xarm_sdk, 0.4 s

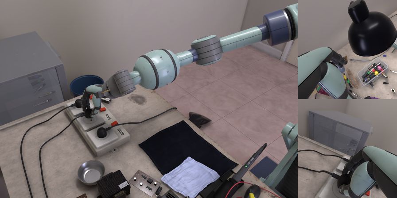R 705 -597 83, 33 -11 -94, 3 -99 13, 24, tips 15 26 124, 24 64 125, 6 65 125, -10 42 56. L 529 353 292, 0 0 -100, -100 0 0, 96, tips 15 12 123, 21 -106 124, 4 -106 125, -13 -107 122. Camera 953 65 704, -48 -60 -64, -79 61 1
right.set_servo_cartesian([704.6, -597.3, 83.5, 172.3, -18.7, 4.3])
right.set_gripper_position(214)
right.move_thumb(15.1, 25.7, 124.0)
right.move_index(23.9, 64.3, 125.4)
right.move_middle(5.9, 65.3, 125.3)
right.move_ring(-10.0, 42.0, 56.0)
left.set_servo_cartesian([529.1, 353.0, 292.2, 179.7, 0.1, -90.1])
left.set_gripper_position(850)
left.move_thumb(15.0, 12.0, 123.1)
left.move_index(21.1, -105.6, 124.2)
left.move_middle(4.0, -106.2, 125.3)
left.move_ring(-12.6, -106.9, 121.5)

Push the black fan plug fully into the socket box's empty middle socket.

right.set_servo_cartesian([704.6, -596.9, 65.8, 172.3, -18.7, 4.2])
right.set_gripper_position(83)
right.move_thumb(19.2, 59.3, 110.2)
right.move_index(21.0, 45.7, 118.5)
right.move_middle(5.4, 47.7, 117.2)
right.move_ring(-9.9, 41.2, 56.5)
left.set_servo_cartesian([529.0, 352.9, 292.3, 179.8, 0.2, -90.1])
